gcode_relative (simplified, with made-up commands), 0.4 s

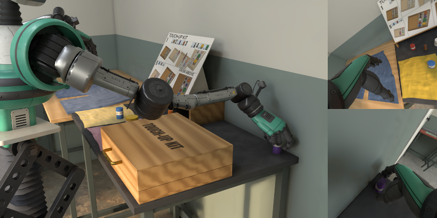R 595 -628 40, 35 -3 -94, -10 -99 0, 48, tips 15 15 125, 24 78 126, 6 78 126, -10 40 66, -21 39 60. L 479 287 283, 0 0 -100, -100 1 0, 96, tips 15 12 123, 21 -106 124, 4 -106 125, -13 -107 122, -28 -104 102. Base. Camera -412 -1020 509, 70 64 -31, 66 -75 -3

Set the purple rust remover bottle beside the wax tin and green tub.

T1 G91 G1 X0.0 Y0.0 Z0.0 A0.0 B0.0 C0.0 S34.3
T1 M100 (thumb) -0.1 6.7 0.0
T1 M100 (index) 0.0 -6.1 0.0
T1 M100 (middle) 0.0 -6.0 0.0
